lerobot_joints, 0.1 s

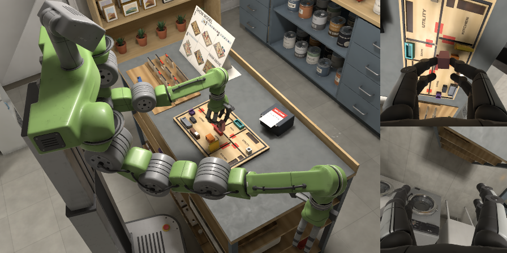R joints 26 52 34 23 126 141 59, 624 -466 298, 0 0 -100, 76 64 0, 126, tips 18 -74 147, 18 74 147, -18 74 147, -18 -74 147. L joints 0 -18 89 30 44 -125 74, 508 195 149, 0 1 -100, -87 -49 0, 18, tips 18 17 147, 18 -17 147, -18 -23 146, -18 23 146. Torso joints 796. Base. Camera 244 -926 1353, 8 68 -73, 97 -21 -10
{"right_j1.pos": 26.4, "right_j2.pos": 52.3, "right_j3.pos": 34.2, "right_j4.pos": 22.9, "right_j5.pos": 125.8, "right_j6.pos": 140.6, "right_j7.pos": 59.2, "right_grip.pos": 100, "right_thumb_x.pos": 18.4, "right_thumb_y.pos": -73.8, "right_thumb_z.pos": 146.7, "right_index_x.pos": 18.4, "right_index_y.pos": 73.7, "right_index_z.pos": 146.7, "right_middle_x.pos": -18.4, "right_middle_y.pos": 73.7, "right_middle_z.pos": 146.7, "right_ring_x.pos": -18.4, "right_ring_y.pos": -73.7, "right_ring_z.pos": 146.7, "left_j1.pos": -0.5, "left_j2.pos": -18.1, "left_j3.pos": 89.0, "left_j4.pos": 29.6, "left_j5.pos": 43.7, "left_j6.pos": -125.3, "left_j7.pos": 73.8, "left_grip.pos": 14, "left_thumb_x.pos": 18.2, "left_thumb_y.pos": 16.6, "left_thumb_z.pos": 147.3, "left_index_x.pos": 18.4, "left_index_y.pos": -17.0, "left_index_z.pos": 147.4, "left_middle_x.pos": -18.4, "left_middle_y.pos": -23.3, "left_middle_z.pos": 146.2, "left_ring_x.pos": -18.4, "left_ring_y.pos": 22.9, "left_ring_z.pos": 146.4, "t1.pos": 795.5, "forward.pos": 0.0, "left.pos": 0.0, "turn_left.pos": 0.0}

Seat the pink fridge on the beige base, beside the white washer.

{"right_j1.pos": 26.4, "right_j2.pos": 52.3, "right_j3.pos": 34.2, "right_j4.pos": 22.9, "right_j5.pos": 125.8, "right_j6.pos": 140.6, "right_j7.pos": 59.1, "right_grip.pos": 100, "right_thumb_x.pos": 18.4, "right_thumb_y.pos": -73.8, "right_thumb_z.pos": 146.7, "right_index_x.pos": 18.4, "right_index_y.pos": 73.6, "right_index_z.pos": 146.7, "right_middle_x.pos": -18.4, "right_middle_y.pos": 73.6, "right_middle_z.pos": 146.7, "right_ring_x.pos": -18.4, "right_ring_y.pos": -73.6, "right_ring_z.pos": 146.7, "left_j1.pos": -7.5, "left_j2.pos": -8.7, "left_j3.pos": 83.0, "left_j4.pos": 25.0, "left_j5.pos": 42.7, "left_j6.pos": -122.7, "left_j7.pos": 73.9, "left_grip.pos": 2, "left_thumb_x.pos": 18.5, "left_thumb_y.pos": 10.9, "left_thumb_z.pos": 146.1, "left_index_x.pos": 18.4, "left_index_y.pos": -8.0, "left_index_z.pos": 144.7, "left_middle_x.pos": -18.4, "left_middle_y.pos": -23.6, "left_middle_z.pos": 146.1, "left_ring_x.pos": -18.4, "left_ring_y.pos": 22.4, "left_ring_z.pos": 146.5, "t1.pos": 795.5, "forward.pos": 0.0, "left.pos": -0.1, "turn_left.pos": 0.0}
